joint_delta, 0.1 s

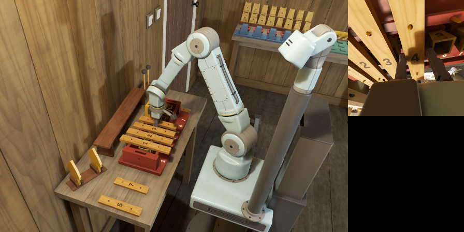R joints 20 28 10 125 -17 32 -14, 457 -87 105, 0 1 -100, 3 -100 -1, 40. Torso joints 517. Base. Camera 59 870 979, 24 -75 -62, -94 -35 5

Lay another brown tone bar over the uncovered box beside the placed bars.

R499497500500499503499508 B500500500
